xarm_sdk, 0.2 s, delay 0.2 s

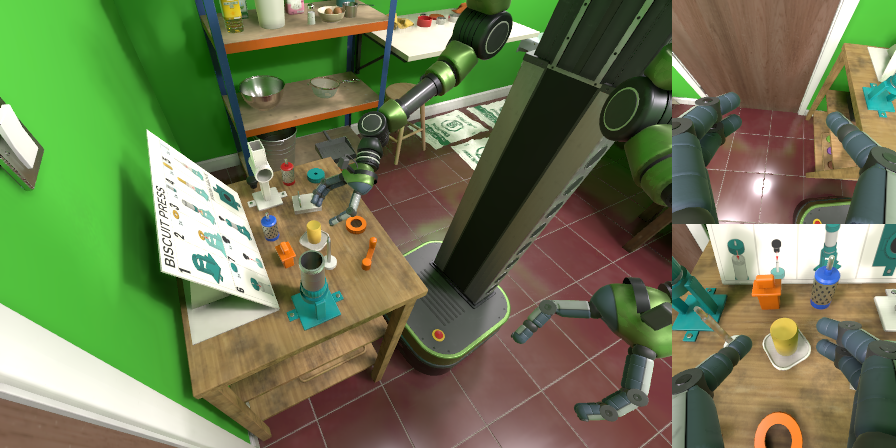R 475 -161 100, 82 -2 -57, -1 -100 1, 61, tips 0 -40 145, 12 38 147, -12 39 147. L 437 354 243, 81 -9 -57, -11 -99 0, 82, tips 0 50 146, 12 -49 147, -12 -49 147. Base. Camera 743 302 662, -36 -55 -76, -85 53 1
right.set_servo_cartesian([474.9, -161.5, 99.8, 178.9, -55.1, 0.1])
right.set_gripper_position(414)
right.move_thumb(0.0, -39.8, 145.5)
right.move_index(11.5, 38.5, 146.6)
right.move_middle(-11.5, 38.9, 146.9)
left.set_servo_cartesian([437.0, 354.2, 242.8, 179.9, -55.0, -6.4])
left.set_gripper_position(551)
left.move_thumb(0.0, 50.1, 145.7)
left.move_index(11.5, -48.8, 147.0)
left.move_middle(-11.5, -48.8, 147.0)
base.move(0.0, 0.0, 0.0)

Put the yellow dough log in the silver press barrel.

right.set_servo_cartesian([484.6, -160.4, 87.0, 179.4, -55.1, 0.0])
right.set_gripper_position(370)
right.move_thumb(0.0, -35.8, 145.5)
right.move_index(11.5, 34.5, 146.6)
right.move_middle(-11.5, 34.9, 147.0)
left.set_servo_cartesian([437.2, 354.3, 242.7, 180.0, -54.9, -6.5])
left.set_gripper_position(556)
left.move_thumb(0.0, 50.3, 145.7)
left.move_index(11.5, -49.2, 147.0)
left.move_middle(-11.5, -49.2, 147.0)
base.move(0.1, 0.0, 0.0)
